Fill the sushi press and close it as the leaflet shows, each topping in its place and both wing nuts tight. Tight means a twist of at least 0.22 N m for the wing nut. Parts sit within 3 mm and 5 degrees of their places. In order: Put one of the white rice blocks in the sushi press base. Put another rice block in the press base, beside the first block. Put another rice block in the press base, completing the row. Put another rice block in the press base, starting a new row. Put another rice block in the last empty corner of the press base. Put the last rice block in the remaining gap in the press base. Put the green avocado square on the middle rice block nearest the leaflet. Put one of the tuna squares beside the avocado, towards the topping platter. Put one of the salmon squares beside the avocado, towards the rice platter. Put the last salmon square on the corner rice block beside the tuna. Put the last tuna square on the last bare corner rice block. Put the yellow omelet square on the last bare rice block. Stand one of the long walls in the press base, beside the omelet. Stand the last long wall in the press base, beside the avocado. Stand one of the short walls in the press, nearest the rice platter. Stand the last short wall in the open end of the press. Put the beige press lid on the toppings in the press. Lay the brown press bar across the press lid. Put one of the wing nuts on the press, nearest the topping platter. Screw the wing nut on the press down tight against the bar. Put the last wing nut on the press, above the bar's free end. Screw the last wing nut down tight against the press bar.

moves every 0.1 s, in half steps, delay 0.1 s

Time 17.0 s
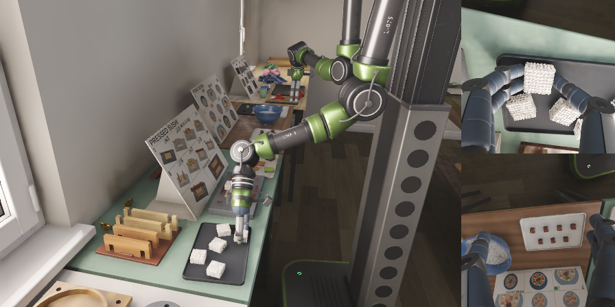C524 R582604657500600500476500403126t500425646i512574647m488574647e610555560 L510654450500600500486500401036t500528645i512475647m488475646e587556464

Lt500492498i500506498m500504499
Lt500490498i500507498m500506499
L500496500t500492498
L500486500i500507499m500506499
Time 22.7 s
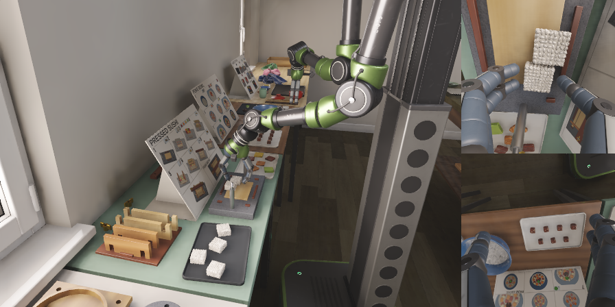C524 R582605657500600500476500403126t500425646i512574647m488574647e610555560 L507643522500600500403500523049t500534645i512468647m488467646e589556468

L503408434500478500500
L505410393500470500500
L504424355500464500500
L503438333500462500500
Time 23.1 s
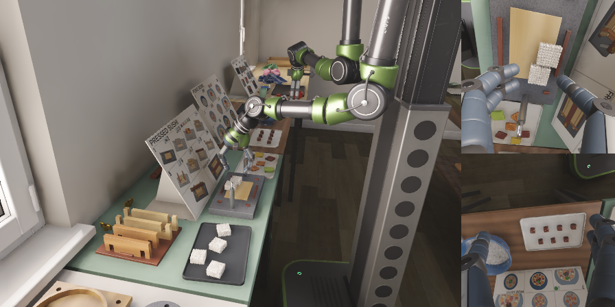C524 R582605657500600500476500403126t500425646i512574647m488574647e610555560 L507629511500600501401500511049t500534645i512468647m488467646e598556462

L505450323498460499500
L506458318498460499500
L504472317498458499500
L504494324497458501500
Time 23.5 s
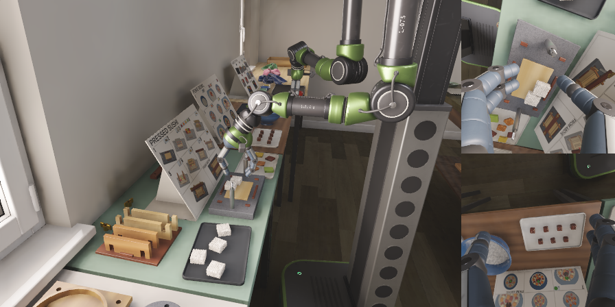C524 R582604657500600500476500403126t500425646i512574647m488574647e610555560 L508621483500600501401500490049t500534645i512468647m488467646e608555461

L503542357497460501500
L503586399497466501500
L503602441497474501500
L502592471497482501500
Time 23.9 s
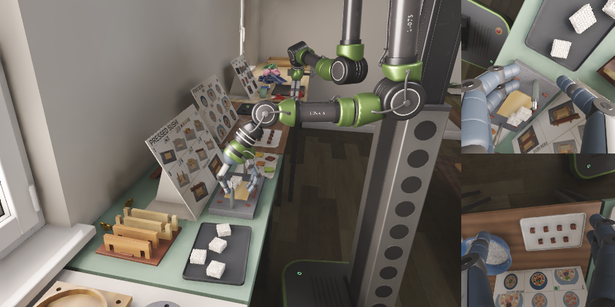C524 R582604657499600500476500403126t500425646i512574647m488574647e610555560 L508628462500600501405500469049t500534645i512467647m488467646e609555463

L502562489
hold
hold
hold
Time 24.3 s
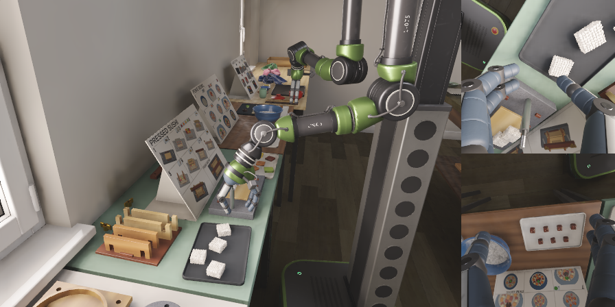C524 R582604657500600500476500403126t500425646i512574647m488574647e610555560 L508638460500600500407500464049t500534645i512467647m488467646e607555464

hold
hold
B500504495
B500516481
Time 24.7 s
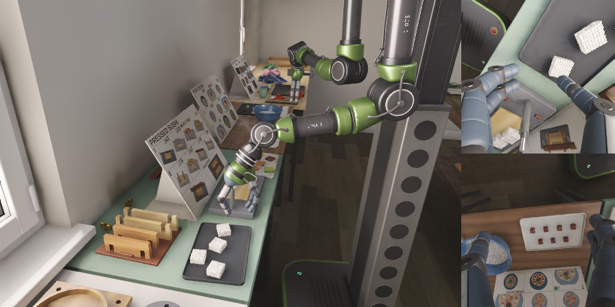C524 R583605657500600500475500403126t500425646i512574647m488574647e610555559 L508638460500600500407500464049t500534645i512467647m488467646e606555463

B499531464
B499541453
B500542452
B500535460
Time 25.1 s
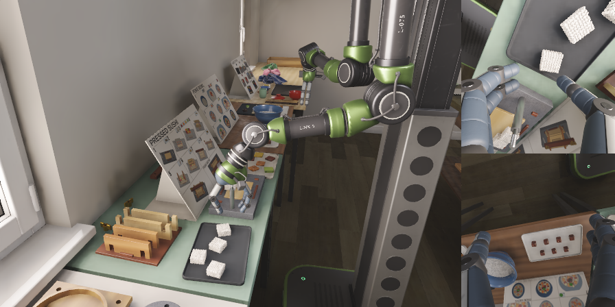C524 R599604644499600500463500407126t500425646i512574647m488574647e614555544 L500638459500600500403500476049t500534645i512467647m488467646e598555450

B500521476
R501508514498500499500
hold
hold
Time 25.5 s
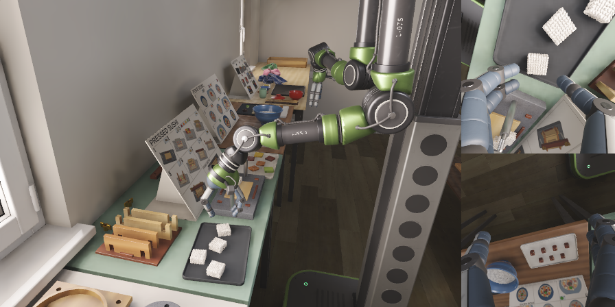C524 R604604639500600500459500409126t500425646i512574647m488574647e614555540 L497638458500600500402500480049t500534645i512467647m488467646e595555445

hold
hold
hold
hold
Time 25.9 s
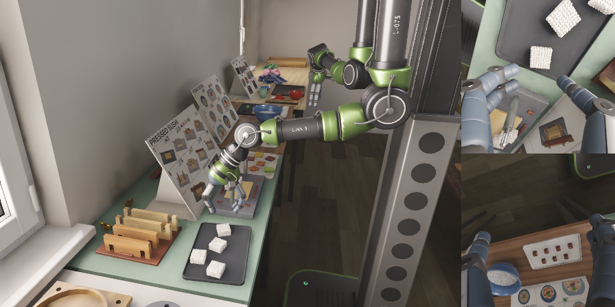C524 R604604640500600500459500409126t500425646i512574647m488574647e615555539 L497638459500600500402500480049t500534645i512467647m488467646e595555446

hold
hold
L502498504
hold
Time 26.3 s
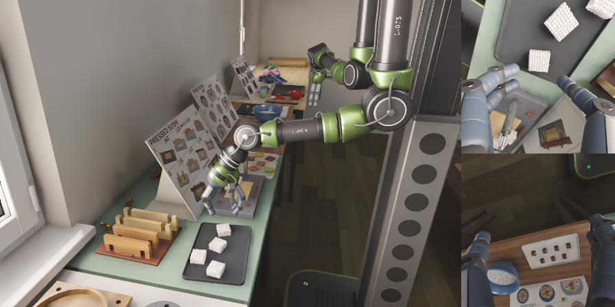C524 R604605640500600500459500409126t500425646i512574647m488574647e614555539 L497638459500600500402500480049t500534645i512467647m488467646e595555445

hold
hold
L501516491
L500530488
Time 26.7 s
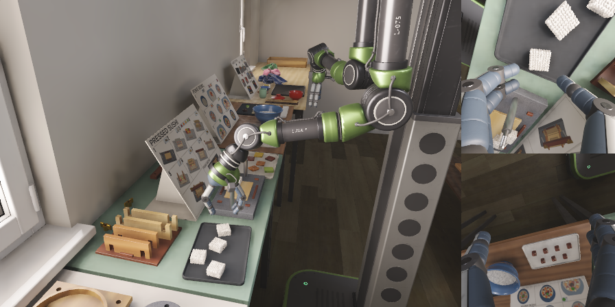C524 R604604640500600500459500409126t500425646i512574647m488574647e614555539 L497639459500600500402500480049t500534645i512467647m488467646e595555445

L499530490
L499522495
L499512497
hold
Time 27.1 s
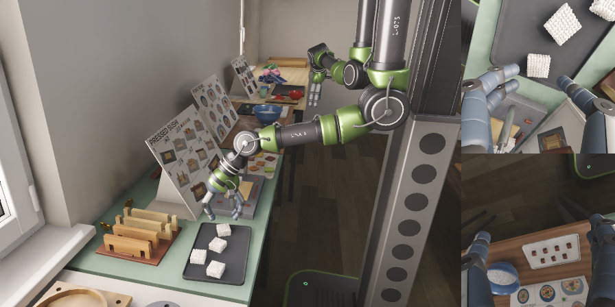C524 R604605640500600500459500409126t500425646i512574647m488574647e614555539 L497643457500600500402500480049t500534645i512467647m488467646e593555446

hold
hold
L503512495
L504526493
L504540493
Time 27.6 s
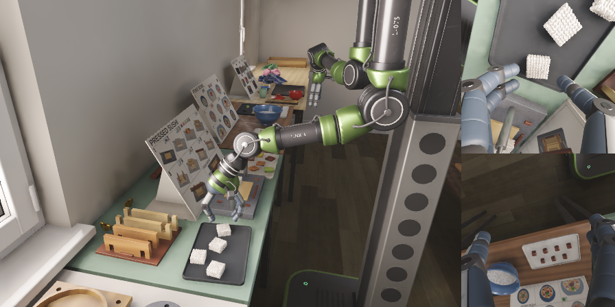C524 R604605640500600500459500409126t500425646i512574647m488574647e614555539 L497644457500600500402500480049t500534645i512467647m488467646e593555446

L502548497
L501546498
L501540498
hold
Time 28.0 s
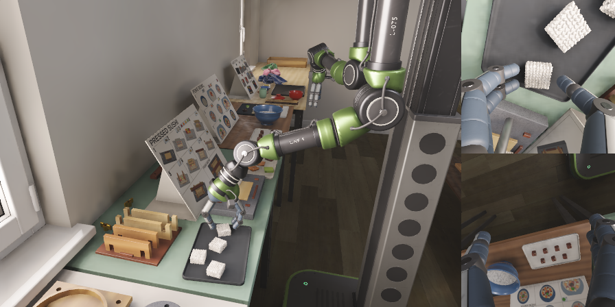C524 R604605640500600500459500409126t500425646i512574647m488574647e614555539 L497651457500600500402500480049t500534645i512467647m488467646e590556447

L501512498
hold
hold
L503500499
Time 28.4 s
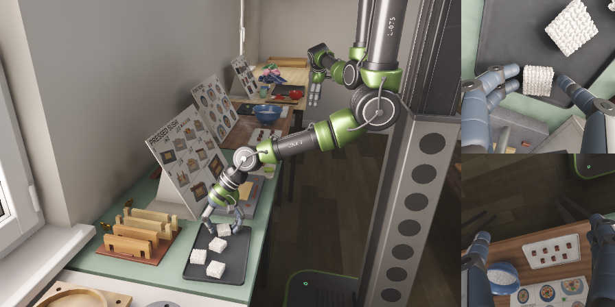C524 R604605640500600500459500409126t500425646i512574647m488574647e614555539 L497654456500600500402500480049t500534645i512467647m488467646e589556447

hold
Lt500496500i500504500m500504500
Lt500495500i500505500m500505500
Li500505500
Lt500495500i500505500m500505500
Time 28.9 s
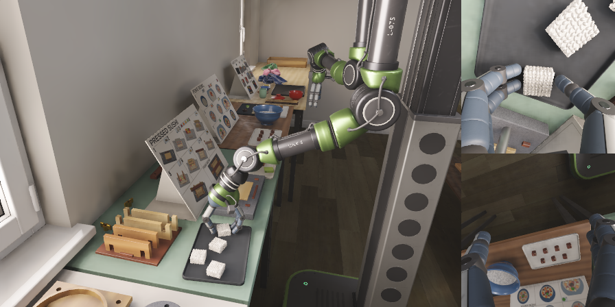C524 R604605640500600500459500409126t500425646i512574647m488574647e614555539 L497654456500600500402500480041t500530645i512471647m488471646e589556447

Lt500495500i500505500m500505500
Li500505500
Lt500501500i500501500m500505500
Lt500497499i500502499m500502499
Lt500494498i500504499m500503499
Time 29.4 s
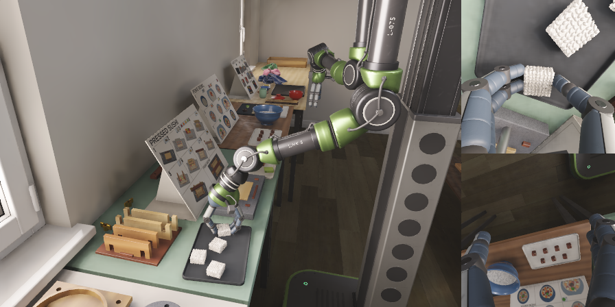C524 R604605640500600500459500409126t500425646i512574647m488574647e614555539 L497654456500600500402500480035t500528646i512475647m488475647e589556447

Lt500490497i500506498m500504498
L501496498m500505499
L501488498i500507499m500506499
L501474498t500494499
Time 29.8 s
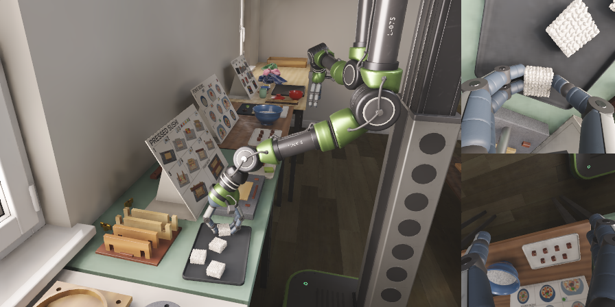C524 R604605640500600500459500409126t500425646i512574647m488574647e614555539 L497653456500600500402500480031t500524644i512476646m488475646e589556447

L501452498500504500500t500494499i500507499
L500426500500506500500m500506499
L502390504500510500500
L504362512500514500500t500493498i500506498
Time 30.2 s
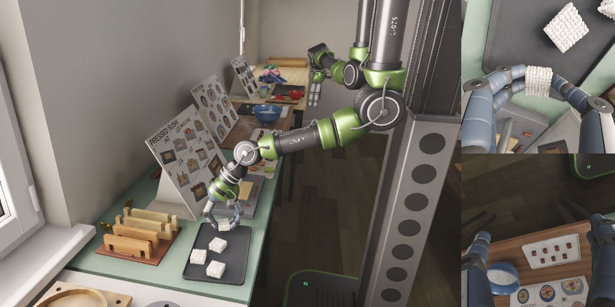C524 R604605640500600500459500409126t500425646i512574647m488574647e614555539 L497645456500600500402500482029t500523644i512477646m488477646e594555446

L510356546500520500500
L513370586501526498500
L520408629501532498500
L521446658501534498500
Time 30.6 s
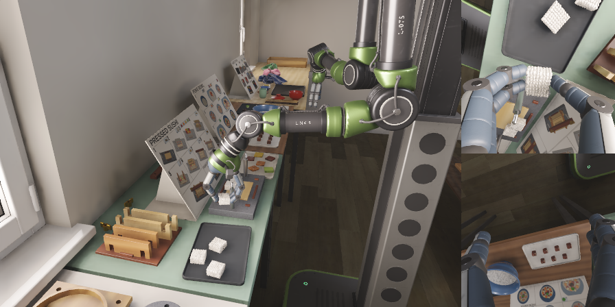C524 R604604640500600500459500409126t500425646i512574647m488574647e614555539 L498624464499600500400499493028t500523644i512478646m488478646e598555443

L523484673501534498500
L523514673501534498500
L520560644501530498500
L516596604503526499500
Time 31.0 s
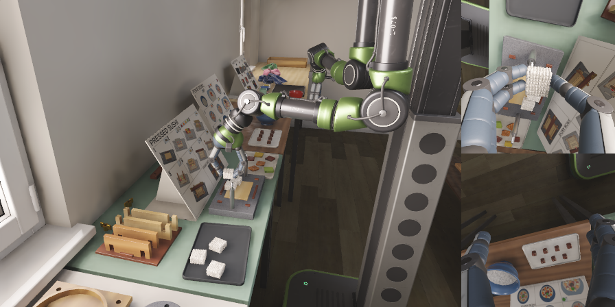C524 R604605640500600500459500409126t500425646i512574647m488574647e614555539 L501621491500600499401500512028t500523644i512478646m488478646e590556443

L511606558503520499500
L508594529502514501500t500494499m500506498
L505564510502508501500
L503538502
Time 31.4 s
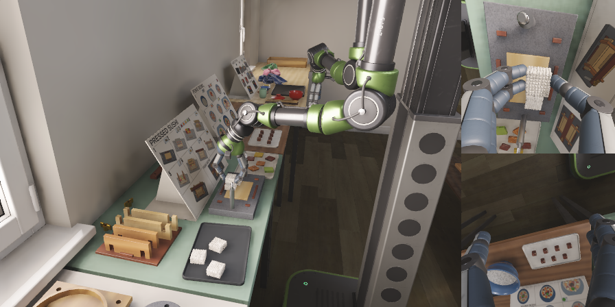C524 R604605640500600500459500409126t500425646i512574647m488574647e614555539 L502637501500600499402500522027t500523644i512478646m488478646e585556447

L503518499
hold
hold
hold
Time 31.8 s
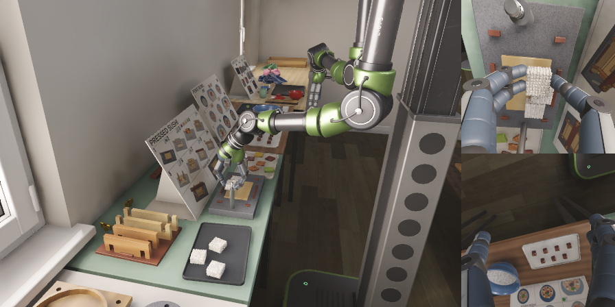C524 R604605640500600500459500409126t500425646i512574647m488574647e614555539 L502640501500600500403500523027t500523645i512478646m488478646e584556447

hold
L502502501
L502506501
L502520501
L500532500
